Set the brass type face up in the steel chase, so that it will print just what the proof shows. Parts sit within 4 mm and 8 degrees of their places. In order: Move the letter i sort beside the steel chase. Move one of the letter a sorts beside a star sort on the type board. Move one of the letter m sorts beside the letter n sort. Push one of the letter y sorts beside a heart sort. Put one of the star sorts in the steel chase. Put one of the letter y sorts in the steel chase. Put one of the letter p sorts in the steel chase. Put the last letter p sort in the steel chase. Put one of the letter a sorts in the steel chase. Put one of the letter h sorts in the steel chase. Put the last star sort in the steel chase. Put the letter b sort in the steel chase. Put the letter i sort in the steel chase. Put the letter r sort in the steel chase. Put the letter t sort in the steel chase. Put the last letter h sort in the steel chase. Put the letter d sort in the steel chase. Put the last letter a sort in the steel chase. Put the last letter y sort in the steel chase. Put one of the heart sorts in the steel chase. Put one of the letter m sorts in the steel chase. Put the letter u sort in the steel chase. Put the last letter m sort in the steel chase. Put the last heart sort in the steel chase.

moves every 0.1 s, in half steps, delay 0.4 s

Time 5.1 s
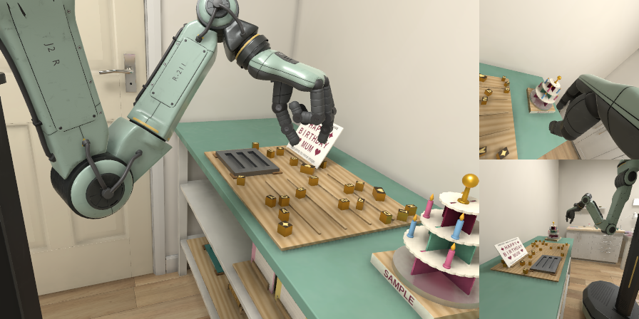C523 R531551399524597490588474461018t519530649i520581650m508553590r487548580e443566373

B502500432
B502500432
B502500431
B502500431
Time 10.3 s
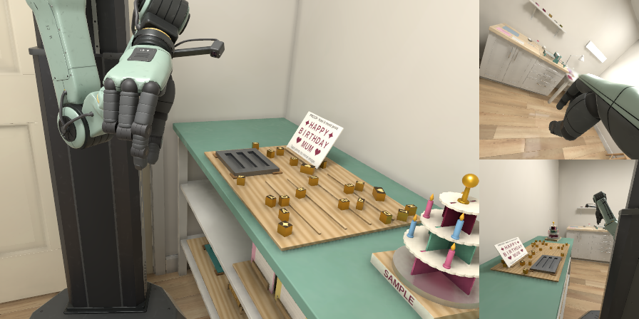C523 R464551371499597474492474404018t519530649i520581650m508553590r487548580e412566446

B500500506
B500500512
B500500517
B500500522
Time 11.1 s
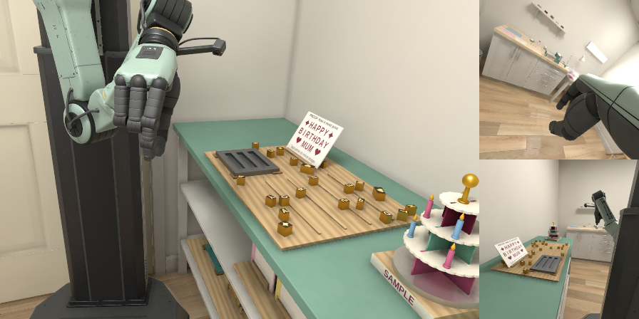C523 R467551379500597474495474404018t519530649i520581650m508553590r487548580e413566453

R501500503 B500500545
B500500548
B500500551
B500500555
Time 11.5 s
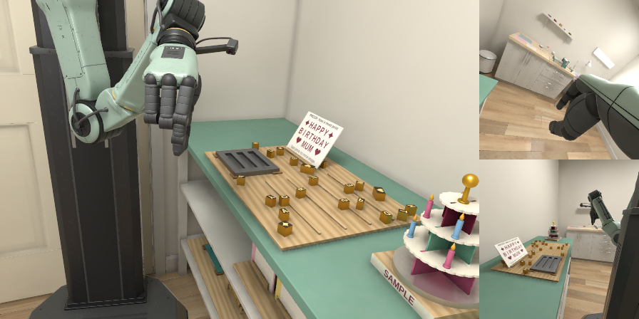C523 R477551387502597474505474404018t519530649i520581650m508553590r487548580e416566455

B500500559
B500500561
R500500500500498500500 B500500563
B500500565
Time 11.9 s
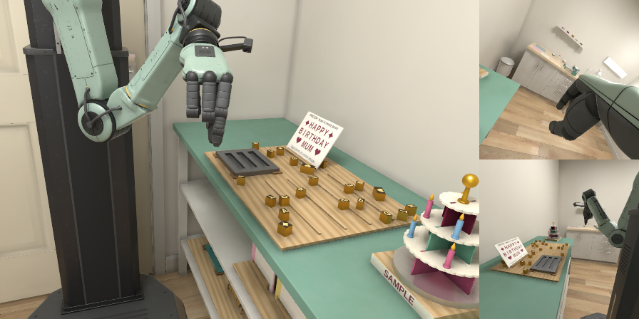C523 R491551401506597475520474405018t519530649i520581650m508553590r487548580e420566459

B500500567
B500500568
B500500569
B500500569
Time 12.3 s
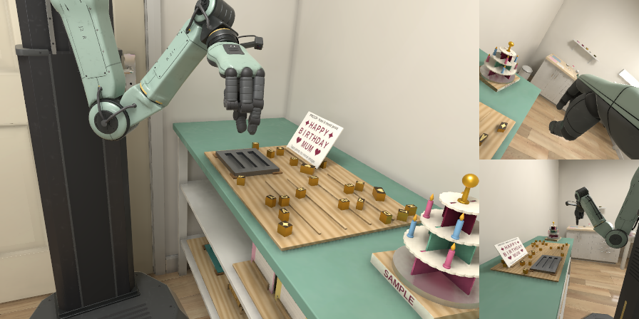C523 R505551421511597477538474411018t519530649i520581650m508553590r487548580e423566465

B500500569
B500500568
B500500568
B500500567
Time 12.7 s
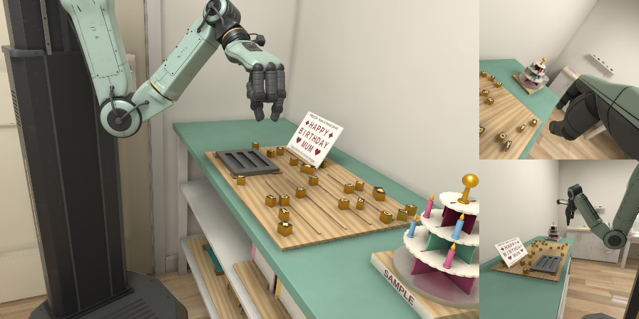C523 R515551446516597479556474421018t519530649i520581650m508553590r487548580e426566471

B500500566
B500500563
B500500561
B500500558
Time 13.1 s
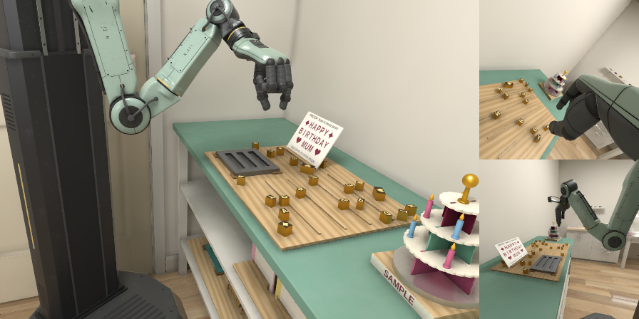C523 R520551473520597483571474435018t519530649i520581650m508553590r487548580e428566478

B500500555
B500500552
B500500549
B500500545
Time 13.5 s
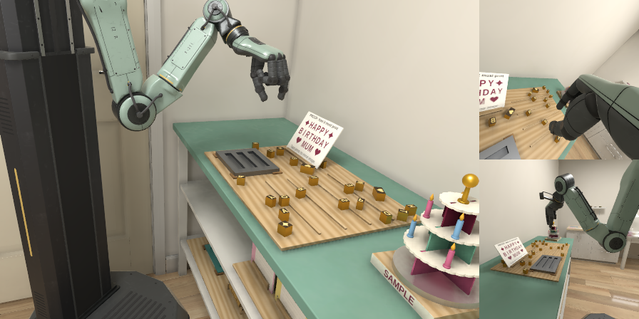C523 R519551497523597487583474450018t519530649i520581650m508553590r487548580e428566485

B500500540
B500500536
B500500532
B500500527
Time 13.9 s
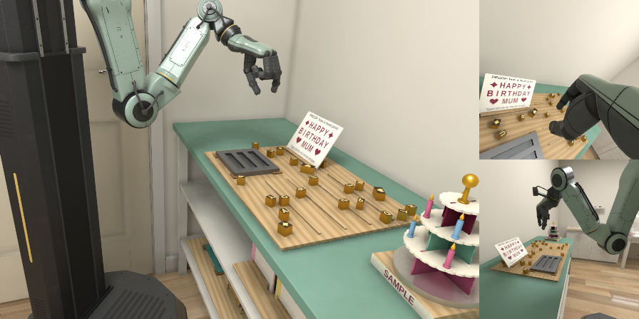C523 R515551517524597491590474464018t519530649i520581650m508553590r487548580e427566490

R501500498 B500500522
B500500517
R501498498500502500500 B500500512
B500500506
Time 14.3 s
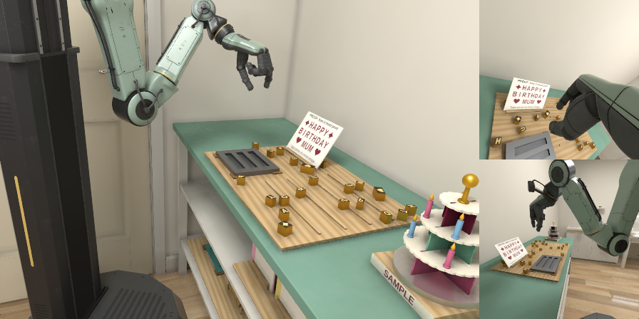C523 R511551530525597494593474474018t519530649i520581650m508553590r487548580e426566493

R500500500
hold
hold
R509508500498504499500
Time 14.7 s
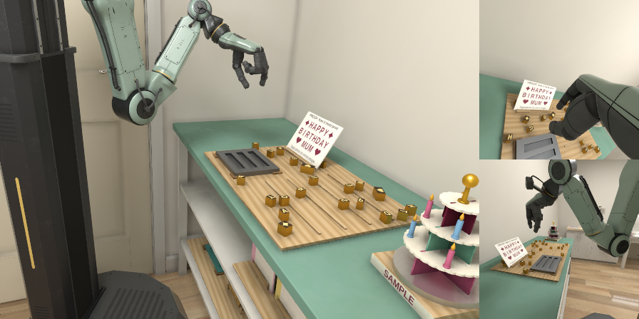C523 R508551535525597495594474477018t519530649i520581650m508553590r487548580e426566495

R517516501495510496500
R530528502494518495500
R543540502490524493500
R554550502488530492500
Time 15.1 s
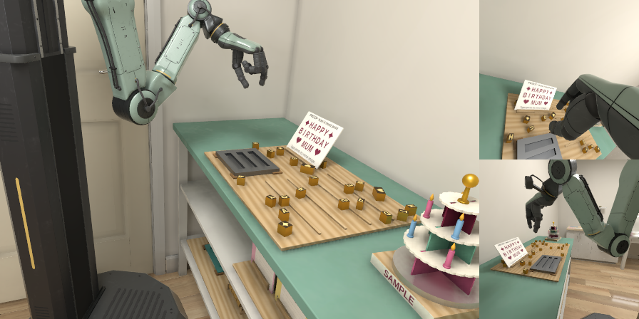C523 R509552535526596494594474476018t519530649i520581650m508553590r487548580e426566495

R560554503485534493500t501500500
R560554503485532493500
R556550503485530493500
R552546501485530493500
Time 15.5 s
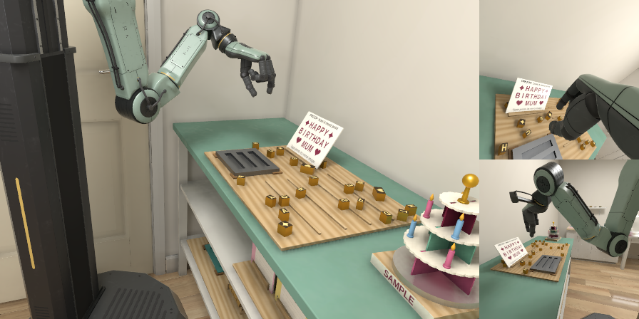C523 R518560535528594482587467462018t519530649i520581650m508553590r487548580e428565498

R549544502487528494500
R547542503490526498500
R544540504490524498500
R540536503490522498500
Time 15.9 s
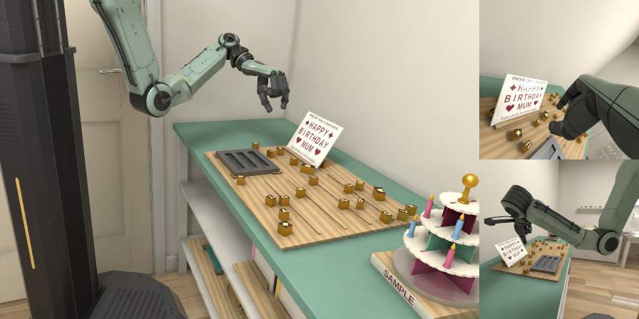C523 R529570535526591467575460448018t520530649i520581650m508553590r487548580e435562505

R537532501492520499500
R535528500494518499500
R530528501493516501500
R528524502493514501500
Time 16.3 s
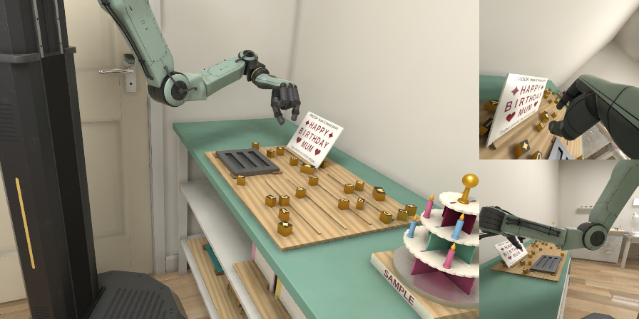C523 R540581535519586453561452437018t520530649i520581650m508553590r487548580e448554517

R526522501494514499500
R524520500496514500500
R520518500497510501500
R513512499498508499500
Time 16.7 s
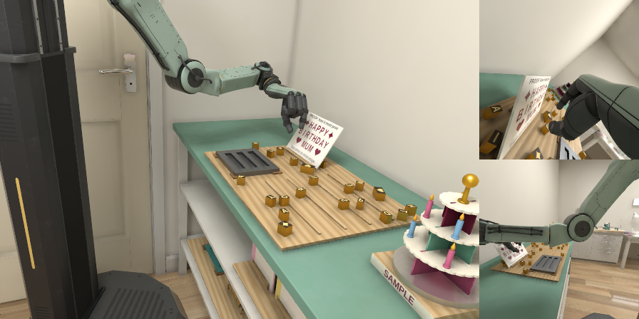C523 R547587535512583445552448433018t520530649i520581650m508553590r487548580e459545525

R507506499
R504502500500502500500
R502502501
hold
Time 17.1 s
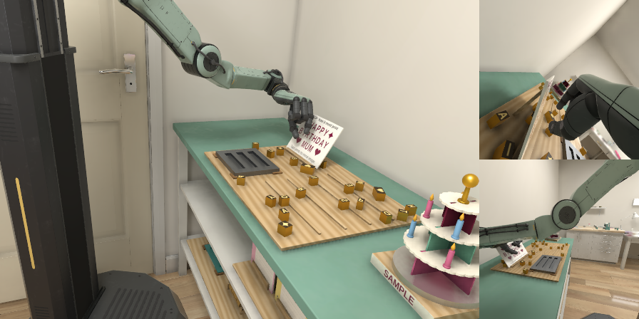C523 R551590535508581441546445430018t520530649i520581650m508553590r487548580e469534532

hold
hold
R501496503502496501500t499501500i500498500
R503490508502492501500t500504500i501496500
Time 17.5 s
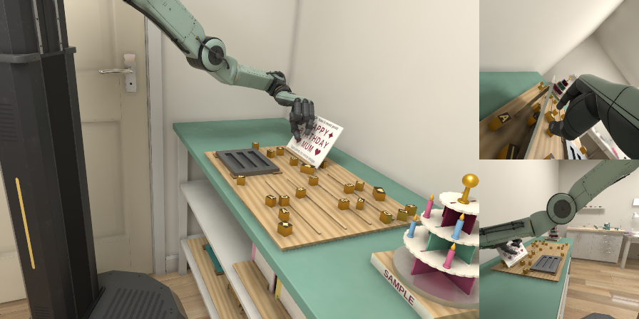C523 R552591535507580441545445430018t520530649i520581650m508553590r487548580e470532533

R505478518504484502500t500505500
R509466528505476502500t500508499i501491498m500500499r500500499
R512458536505468504500t499500500i500499500m500500499r499500500
R517454540506462507500t500501500i500497500
R519452546506460507500t500498501i499503501m500500501r500500501
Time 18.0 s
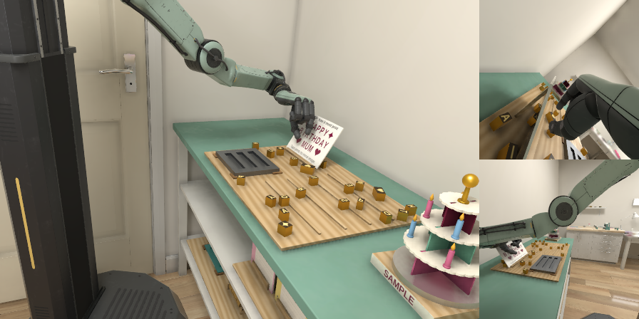C523 R553589536509581443549446431014t520532649i521579650m508553590r487548580e467537531

R521452556506456511500
R523454565504452515500
R525464575500448520500i500501500
R528476580494446524500
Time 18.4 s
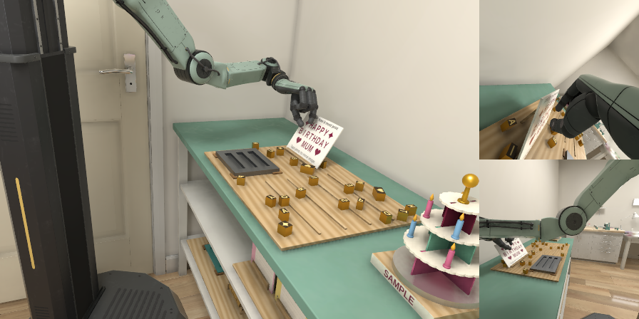C523 R556580545519585450567452444009t519535648i521575650m508553589r486548580e460544527

R527496582485448528500
R524516574480454530500
R516540551474464528500
R510560526470472524500
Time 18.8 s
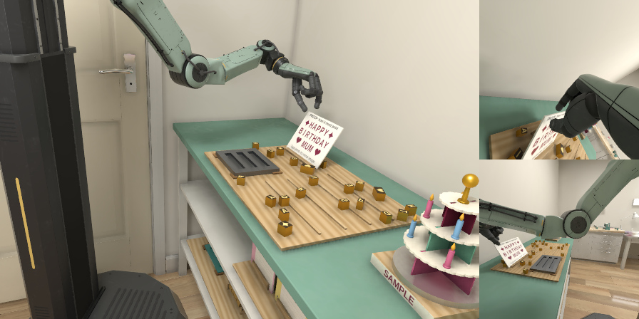C523 R561571561524588459589463474011t519535649i521577650m508553590r487548580e460543528

R504572500469482521500
R500580471471492516500
R497582453475500511500
R496574446481504509500
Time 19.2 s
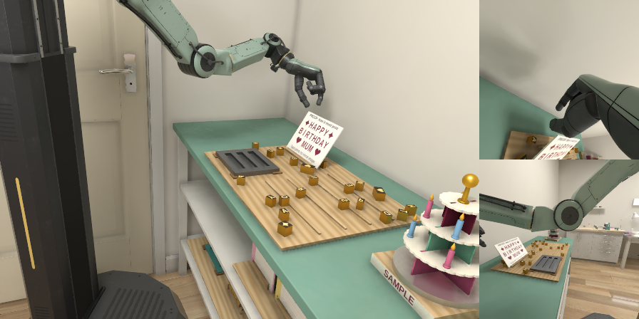C523 R565574574520585452598480505011t519535649i521577650m508553590r487548580e464536534

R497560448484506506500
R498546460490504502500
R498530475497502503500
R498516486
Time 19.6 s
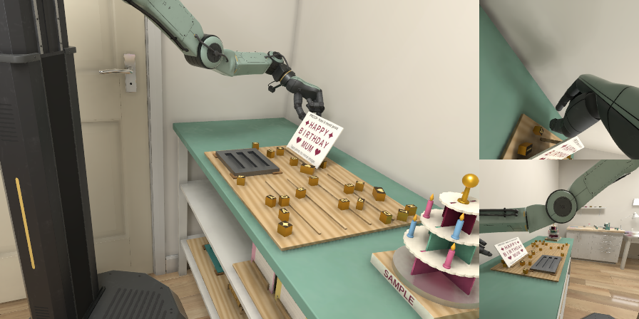C523 R565592567513573433599496515011t519535649i521577650m508553590r487548580e470529537

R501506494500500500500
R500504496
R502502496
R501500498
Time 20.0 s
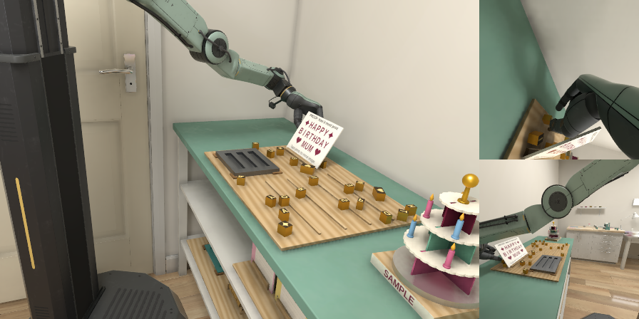C523 R565601559509569428599500513011t519535649i521577650m508553590r487548580e472527537

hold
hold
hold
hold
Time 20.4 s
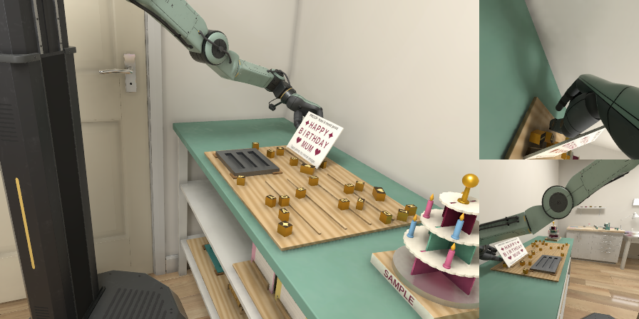C523 R565602558510569428599500513011t519535649i521577650m508553590r487548580e472528537

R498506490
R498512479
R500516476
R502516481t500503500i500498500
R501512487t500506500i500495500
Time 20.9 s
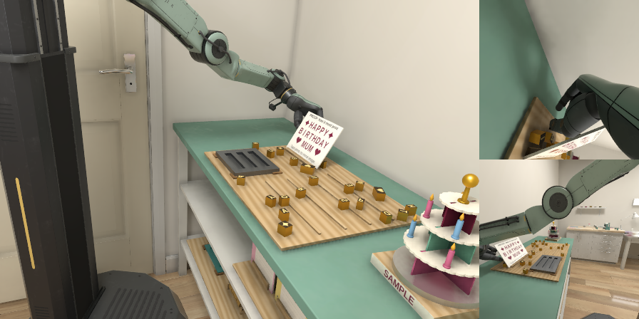C523 R565602557510569428599500513011t519535649i521577650m508553590r487548580e471529536

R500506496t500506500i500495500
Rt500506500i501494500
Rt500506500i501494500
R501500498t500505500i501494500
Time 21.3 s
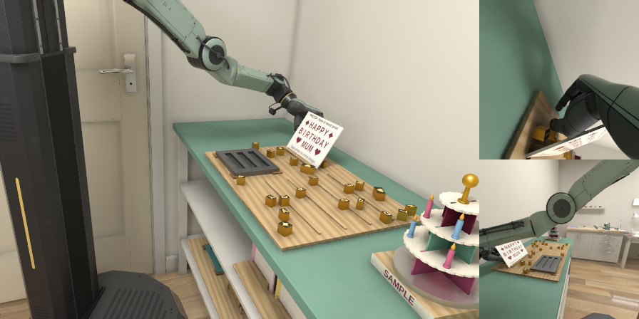C523 R565606553509569428599500513009t519536649i521576650m508553590r487548580e471532533

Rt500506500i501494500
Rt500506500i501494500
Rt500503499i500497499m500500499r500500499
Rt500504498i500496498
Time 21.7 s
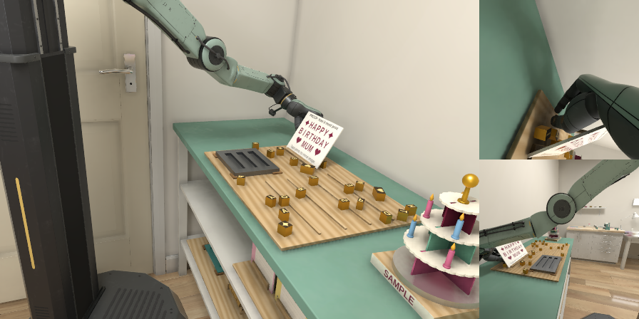C523 R565606553510569428599500513000t520544649i522568651m508553590r487548580e471532533

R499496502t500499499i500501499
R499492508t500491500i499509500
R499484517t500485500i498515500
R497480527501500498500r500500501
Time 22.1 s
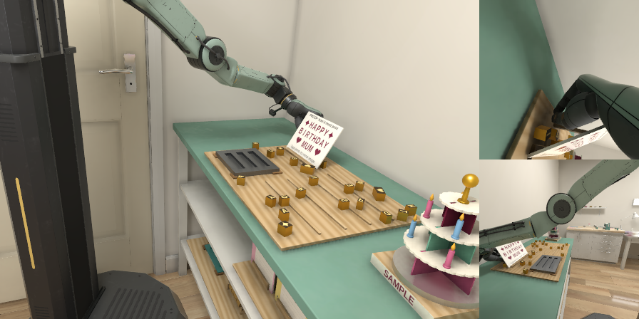C523 R565606553510569428599500513000t519548649i522564650m508553589r487548579e471532533

R487484544501496492500
R475490557499490488500
R463494549492486490500
R457496531486486492500i500501500
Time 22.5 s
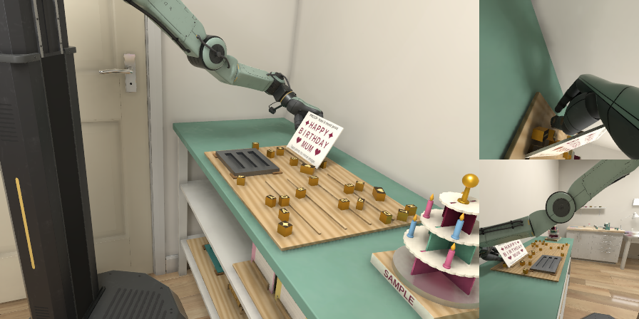C523 R565603556510569428599499513009t519536648i521576650m508553589r487548579e471530535

R470502517489490495500
R485504509493496497500
hold
hold
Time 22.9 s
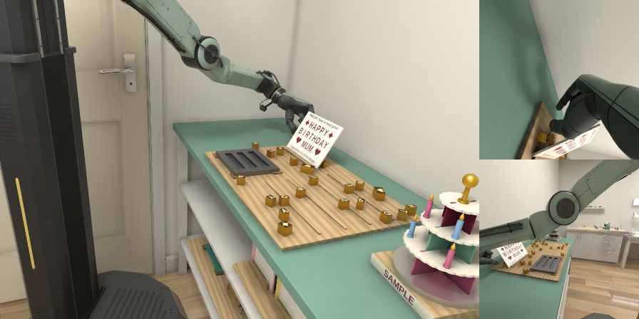C523 R559601566520565427598493521013t519533648i520579650m508553589r487548580e465532538

hold
R499500502
R499500502
hold
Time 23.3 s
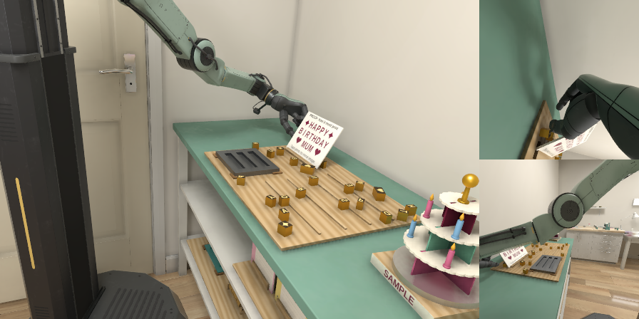C523 R556602568524561425597492524014t519533648i521579650m508553589r487548580e462534539

hold
hold
Re496514494
R501498498e493526490
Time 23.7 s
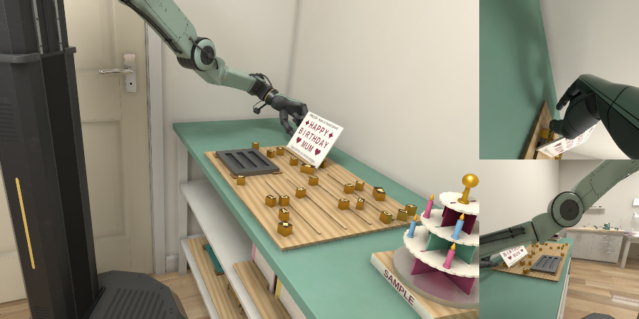C523 R556602568524561425597492524014t519533648i521579650m508553589r487548580e462533539

Re493530490
Re493530490
Re493534492
Re493538492
Re493540492
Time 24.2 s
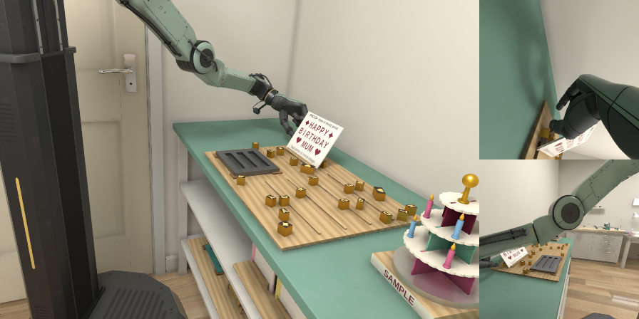C523 R556602568524561425597492524014t519533648i521579650m508553589r487548580e461538538

Re493542492
Re494544493
Re496546494
Re495546496
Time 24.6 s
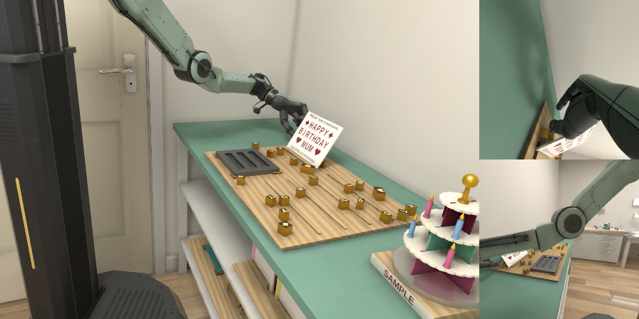C523 R556602568524562425597492524014t519533648i521579650m508553589r487548580e459546536

Re497546497
Re499544497
Re498542499
Re500540500
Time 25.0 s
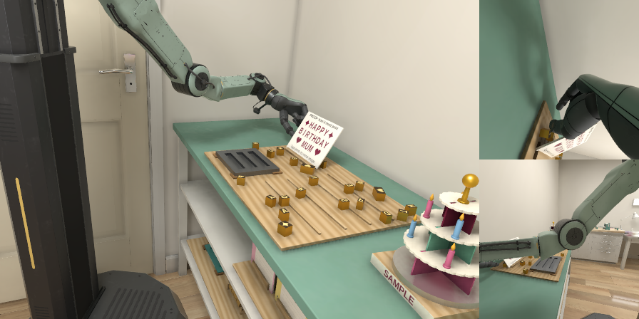C523 R556602568524562425597492524014t519533648i521579650m508553589r487548580e458557535

Re500540500
Re501540503
Re501540503
Re503538503
